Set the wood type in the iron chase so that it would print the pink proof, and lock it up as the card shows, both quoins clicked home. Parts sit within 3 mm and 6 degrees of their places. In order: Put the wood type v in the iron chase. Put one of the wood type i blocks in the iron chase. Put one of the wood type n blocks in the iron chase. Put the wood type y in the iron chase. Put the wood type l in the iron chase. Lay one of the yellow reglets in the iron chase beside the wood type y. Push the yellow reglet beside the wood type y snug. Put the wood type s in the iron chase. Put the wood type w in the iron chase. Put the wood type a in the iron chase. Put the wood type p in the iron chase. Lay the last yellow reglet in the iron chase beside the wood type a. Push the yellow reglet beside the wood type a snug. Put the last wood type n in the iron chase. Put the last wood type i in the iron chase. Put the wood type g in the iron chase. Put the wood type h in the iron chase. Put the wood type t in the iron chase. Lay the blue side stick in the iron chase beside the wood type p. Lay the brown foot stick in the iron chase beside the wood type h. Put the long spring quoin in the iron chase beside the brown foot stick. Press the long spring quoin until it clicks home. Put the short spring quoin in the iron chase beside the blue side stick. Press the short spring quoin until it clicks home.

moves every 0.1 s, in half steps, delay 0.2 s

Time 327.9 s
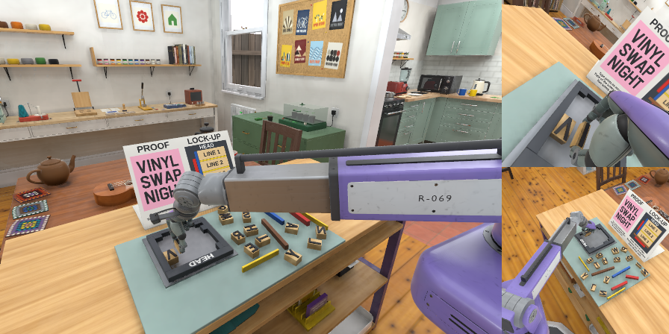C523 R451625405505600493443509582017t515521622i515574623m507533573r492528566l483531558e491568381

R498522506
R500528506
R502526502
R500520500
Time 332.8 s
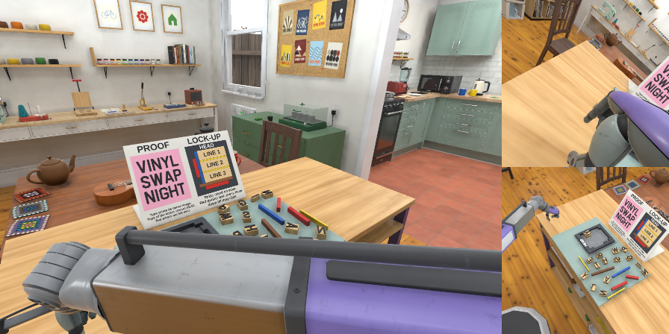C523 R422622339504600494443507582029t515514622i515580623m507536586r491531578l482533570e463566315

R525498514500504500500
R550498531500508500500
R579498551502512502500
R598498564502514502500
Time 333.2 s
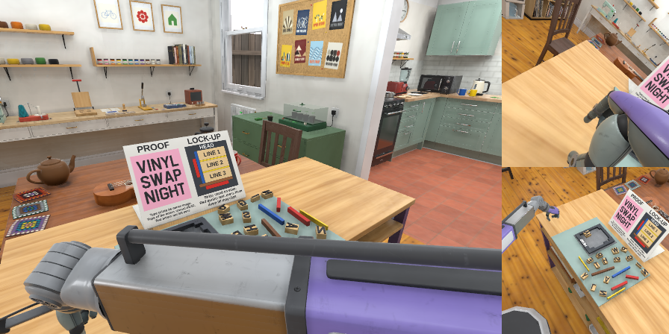C523 R423622340504600494444507582029t515514622i515580623m507536586r491531578l482533570e464566315

R610498571502516500500
R614498573502516500500
R616498574502516500500
R614496573502516498500
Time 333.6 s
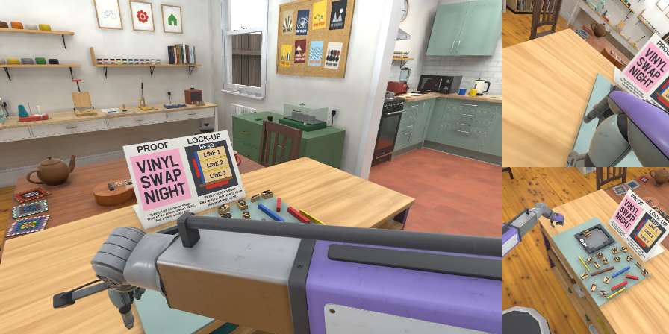C523 R441622352502600494452506587029t515514622i515580623m507536586r491531578l482533570e480566323

R615498576502518498500
R614498573502518500500
R616498574502518500500
R614498573502516498500
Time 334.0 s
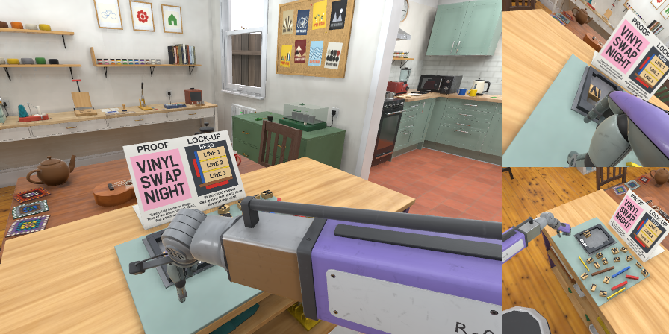C523 R464622367501600495462505592029t515514622i515580623m507536586r491531578l482533570e499566333

R614498573502516498500
R615498576504518498500
R612498573504518498500
R614498573502518498500
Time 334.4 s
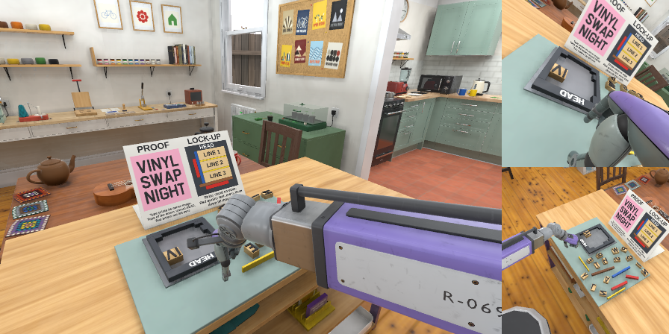C523 R488622382500600495473505596029t515514622i515580623m507536586r491531578l482533570e517566343

R616498574502516500500
R614498573502516500500
R613498575504518498500
R613500575504518498500
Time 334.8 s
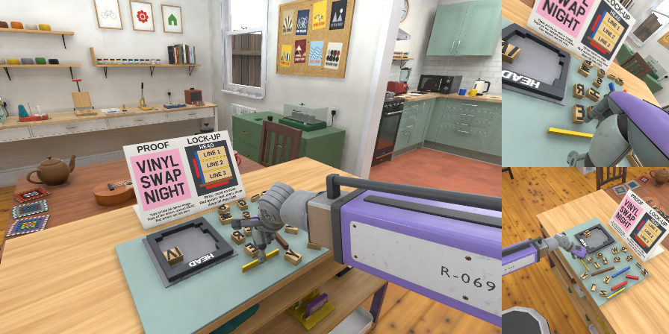C523 R510622397500600496485504599029t515514622i515580623m507536586r491531578l482533570e534566353

R615500576504518498500
R613498575502516498500
R615498576502516498500
R612500573502518498500
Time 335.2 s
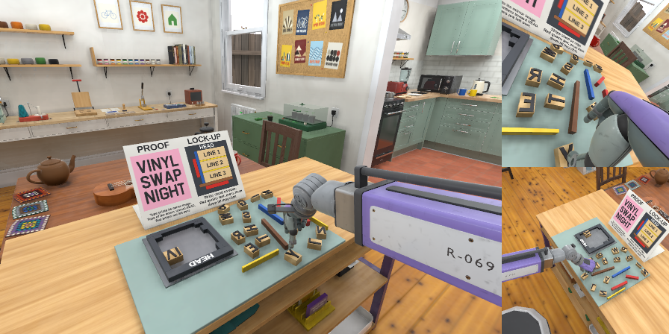C523 R533622412499600498497502600029t515514622i515580623m507536586r491531578l482533570e550566364

R602506567504516498500
R588510560504514498500
R565510544502510498500
R542508529500506498500
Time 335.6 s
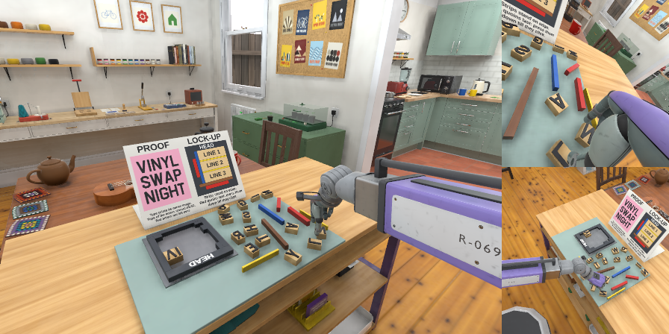C523 R555623426499600499508501600029t515514622i515580623m507536586r491531578l482533570e565567376

R523504514
R508502505502502500500
hold
R500498500
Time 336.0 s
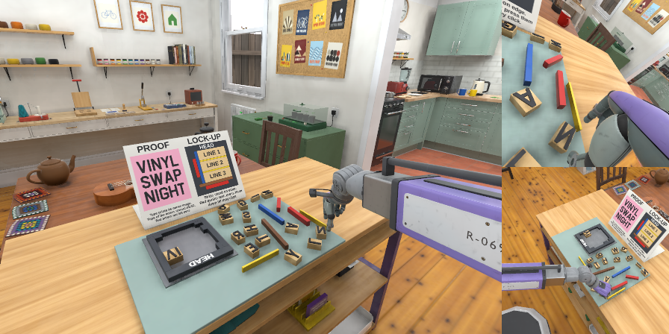C523 R565625433500600499513501599029t515514622i515580623m507536586r491531578l482533570e571569382

hold
R492500499
R474506496
R470512496
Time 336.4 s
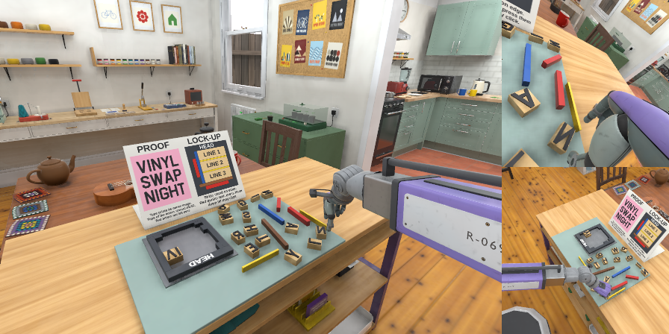C523 R565625433500600500514500599029t515514622i515580623m507536586r491531578l482533570e571569382

R482518497
R496524500500500500500
R500528500
R502524498
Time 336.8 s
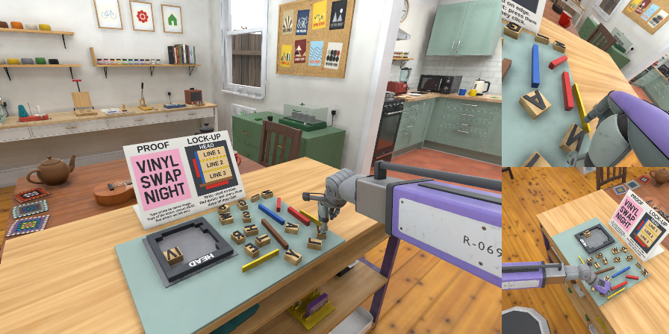C523 R561628433500600500514500599029t515514622i515580623m507536586r491531578l482533570e567571381

R502518498
R502510500
hold
hold
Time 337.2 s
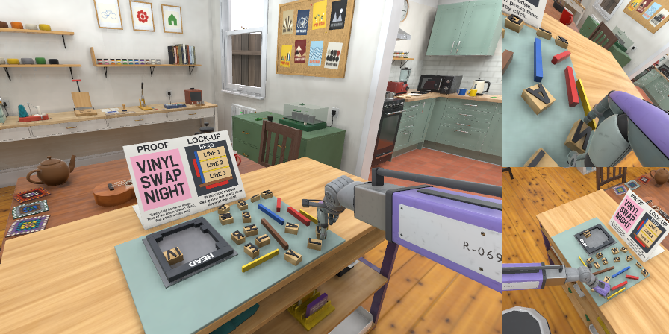C523 R561633433500600500514500599029t515514622i515580623m507536586r491531578l482533570e567575382

hold
R500498498
hold
R500498496
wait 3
R500500500t500503500i500499500
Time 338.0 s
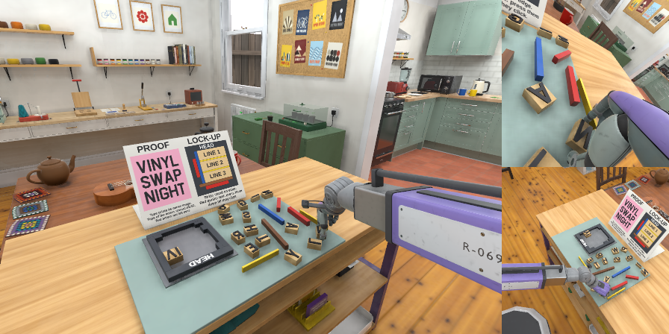C523 R561633433500600500514500599029t515514622i515580623m507536586r491531578l482533570e567576381

Rt500506500i500496500
Rt500509500i500492500
R502500498t500509500i500491500
Ri500493500
Rt500498499i500493499r500500499
Rt500501498i501489499m500498496r501499496l501499497
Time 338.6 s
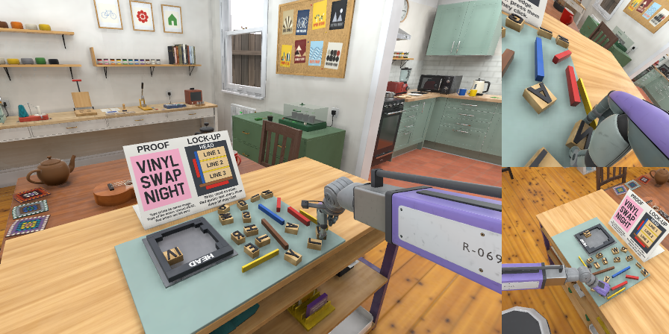C523 R560633433500600500514500599020t515521622i515575623m507536586r491531578l482533570e567576381

R502488500t500503498l502499496
R500468500t501510498i501490499m500498496r500499496
R480452495500496500500m500498496r500499496l501499496
R445444486500488500500t501510499m500498496r500499496l501499496
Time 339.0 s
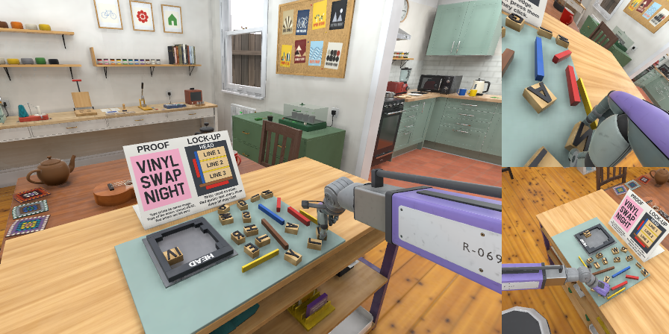C523 R561633433500600500514500599020t515517622i515570623m507535583r492531576l482532567e567575381

R407454478500482500500t501508499m500499496r500499496l501499496
R384474473500476500500m500499496r500499496l501500497
R370492470500474500500m500499496r500499496l501500497
R366498469500472500500
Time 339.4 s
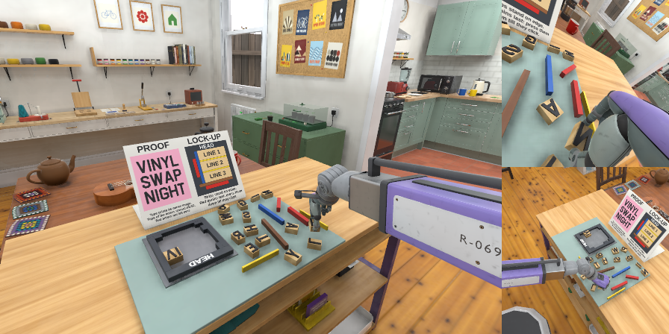C523 R550623430500600500507500600019t515518622i515571623m507533579r492529571l483531562e560567379

R366498469500472502500t500508499m500500497r500500497l500500499
R368498470500472502500
R368500468500472502500
R368500470500472502500m500500499r500500498
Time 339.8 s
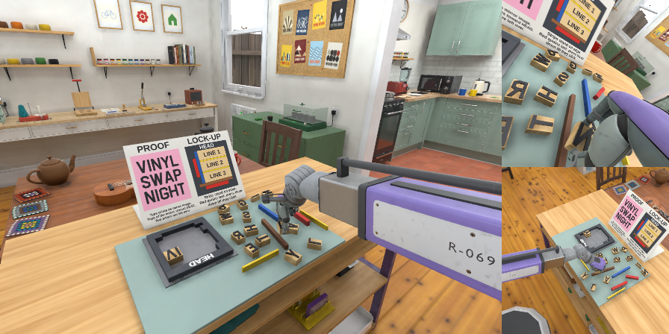C523 R524622424501600500488500599018t515518622i515571623m507532575r492528568l483531559e542567375

R368500470500474502500
R368498470498474502500
R368498470498472502500
R370500470500472502500
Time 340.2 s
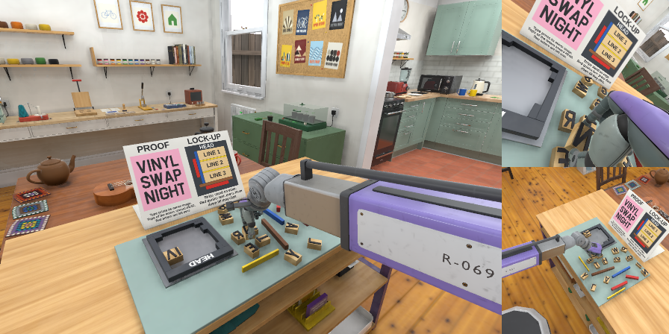C523 R496622418501600501470500595019t515518622i515570623m507533573r492529567l483531559e523567373

R376502470500474504500
R387506475500476504500
R411508480500482502500
R437508486500486502500
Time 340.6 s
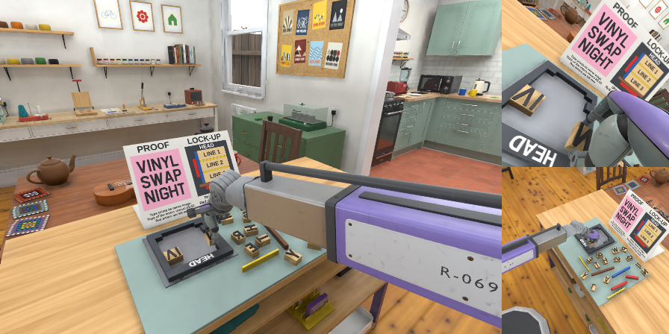C523 R470623412501600500452501588019t515518622i515570623m507533573r492529567l483531559e503568371

R464504492
R486502497500496502500
hold
hold
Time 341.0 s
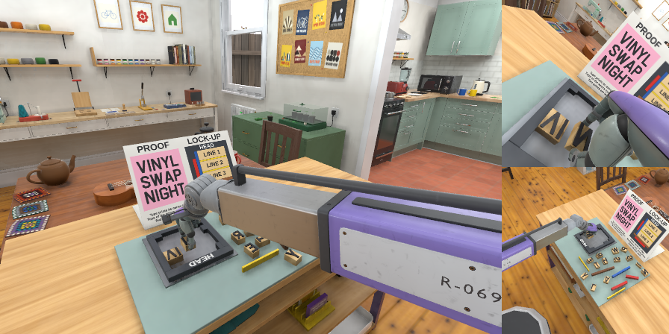C523 R455624409501600500444500583019t515518622i515570623m507533573r492529567l483531559e492569371

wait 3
R504496500
hold
R504496500
hold
